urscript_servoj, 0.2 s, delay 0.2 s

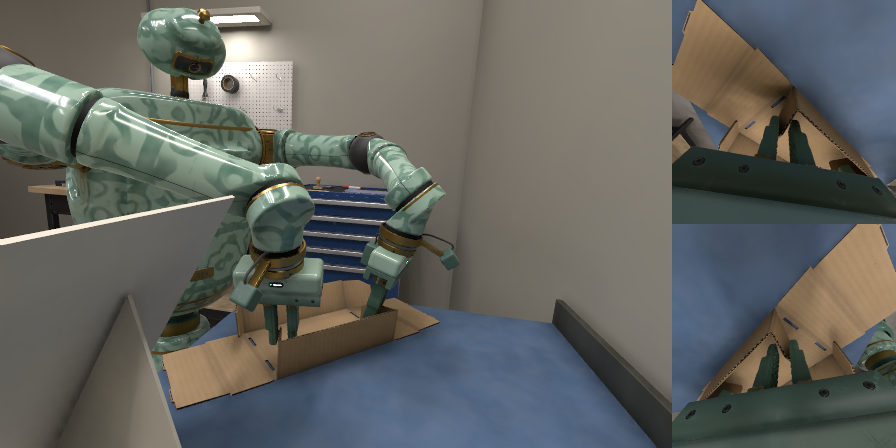R joints 108 20 -116 83 139 -75 125, 508 -63 904, -16 21 -96, -78 -63 0, 16. L joints 101 14 -108 61 144 -100 90, 554 97 904, -25 -8 -97, 30 -95 0, 15. Torso joints 294. Base. Camera 860 -365 1160, -64 74 -19, 75 66 4
servoj([1.8783, 0.3453, -2.0232, 1.4436, 2.4228, -1.3135, 2.1763]) # right
rq_move(218) # right
servoj([1.7581, 0.2461, -1.8854, 1.0580, 2.5180, -1.7383, 1.5762]) # left
rq_move(220) # left
set_torso([0.294])
set_base([0.000, 0.000, 0.0000])

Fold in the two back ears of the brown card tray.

servoj([1.8167, 0.3408, -1.9227, 1.4052, 2.4594, -1.6249, 1.6515]) # right
rq_move(167) # right
servoj([1.7218, 0.2316, -1.8029, 1.0477, 2.4236, -1.9627, 1.0463]) # left
rq_move(184) # left
set_base([0.000, 0.000, -0.0002])
